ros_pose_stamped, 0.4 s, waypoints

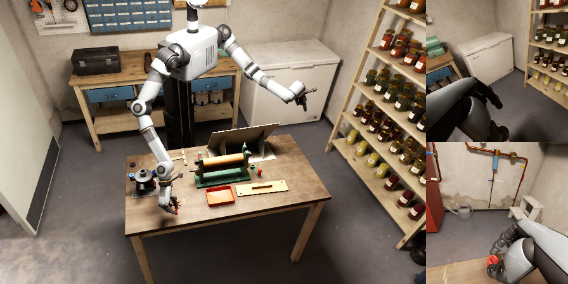R 431 -609 74, 38 17 -91, 29 -96 -5, 5, tips 17 30 123, 25 59 125, 6 44 66, -13 42 59. L 657 325 309, 38 17 -91, 58 -81 9, 19, tips 16 -22 123, 26 -71 125, 6 -44 75, -13 -40 67. Base. Camera 1098 -1154 1288, -46 59 -66, 78 62 1
right_pose: {position: {x: 0.4308, y: -0.6095, z: 0.0737}, orientation: {x: -0.967, y: -0.138, z: -0.206, w: 0.056}}
right_gripper: {position: 0.0052}
right_thumb: {thumb_x: 0.0166, thumb_y: 0.0299, thumb_z: 0.1231}
right_index: {index_x: 0.0246, index_y: 0.0591, index_z: 0.1248}
right_middle: {middle_x: 0.0056, middle_y: 0.0442, middle_z: 0.0659}
right_ring: {ring_x: -0.0134, ring_y: 0.0417, ring_z: 0.0590}
left_pose: {position: {x: 0.6568, y: 0.3253, z: 0.3087}, orientation: {x: -0.928, y: -0.306, z: -0.214, w: 0.021}}
left_gripper: {position: 0.0187}
left_thumb: {thumb_x: 0.0164, thumb_y: -0.0221, thumb_z: 0.1235}
left_index: {index_x: 0.0257, index_y: -0.0706, index_z: 0.1251}
left_middle: {middle_x: 0.0056, middle_y: -0.0439, middle_z: 0.0747}
left_ring: {ring_x: -0.0131, ring_y: -0.0404, ring_z: 0.0667}
base: {forward: 0.0000, left: 0.0000, turn_left: 0.000}

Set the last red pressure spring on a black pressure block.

right_pose: {position: {x: 0.4310, y: -0.6091, z: 0.0812}, orientation: {x: -0.967, y: -0.138, z: -0.206, w: 0.057}}
right_gripper: {position: 0.0000}
right_thumb: {thumb_x: 0.0178, thumb_y: 0.0368, thumb_z: 0.1215}
right_index: {index_x: 0.0245, index_y: 0.0527, index_z: 0.1229}
right_middle: {middle_x: 0.0056, middle_y: 0.0450, middle_z: 0.0655}
right_ring: {ring_x: -0.0132, ring_y: 0.0415, ring_z: 0.0590}
left_pose: {position: {x: 0.6567, y: 0.3254, z: 0.3087}, orientation: {x: -0.928, y: -0.306, z: -0.213, w: 0.021}}
left_gripper: {position: 0.0183}
left_thumb: {thumb_x: 0.0165, thumb_y: -0.0220, thumb_z: 0.1235}
left_index: {index_x: 0.0259, index_y: -0.0706, index_z: 0.1251}
left_middle: {middle_x: 0.0056, middle_y: -0.0441, middle_z: 0.0744}
left_ring: {ring_x: -0.0131, ring_y: -0.0404, ring_z: 0.0668}
base: {forward: 0.0003, left: 0.0000, turn_left: 0.001}
